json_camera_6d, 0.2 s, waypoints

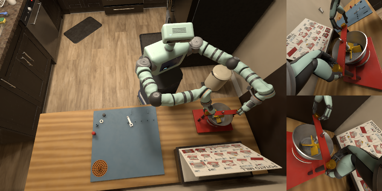R 438 121 1041, 0 43 90, 65 68 -33, 32, tips 12 17 105, 17 62 106, 3 61 105. L 662 105 1046, 1 43 90, 70 -65 30, 20, tips 13 -22 104, 18 -56 105, 3 -54 105. Base. Camera 1207, -1 -43 -90
{"right": {"position": [0.438, 0.121, 1.041], "rotation": [0.756, -0.594, 0.276, 0.655, 0.682, -0.325], "gripper": 0.032, "thumb": [0.012, 0.017, 0.105], "index": [0.017, 0.062, 0.106], "middle": [0.003, 0.061, 0.105]}, "left": {"position": [0.662, 0.105, 1.046], "rotation": [-0.717, -0.627, 0.304, 0.697, -0.652, 0.298], "gripper": 0.020, "thumb": [0.013, -0.022, 0.104], "index": [0.018, -0.056, 0.105], "middle": [0.003, -0.054, 0.105]}, "base": [0.000, 0.000, 0.000]}

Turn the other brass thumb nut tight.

{"right": {"position": [0.437, 0.122, 1.041], "rotation": [0.408, -0.826, 0.390, 0.913, 0.367, -0.178], "gripper": 0.034, "thumb": [0.013, 0.017, 0.105], "index": [0.017, 0.062, 0.106], "middle": [0.003, 0.062, 0.105]}, "left": {"position": [0.662, 0.105, 1.045], "rotation": [-0.719, -0.627, 0.300, 0.695, -0.653, 0.301], "gripper": 0.005, "thumb": [0.014, -0.039, 0.099], "index": [0.018, -0.045, 0.102], "middle": [0.004, -0.052, 0.104]}, "base": [0.000, 0.000, 0.000]}
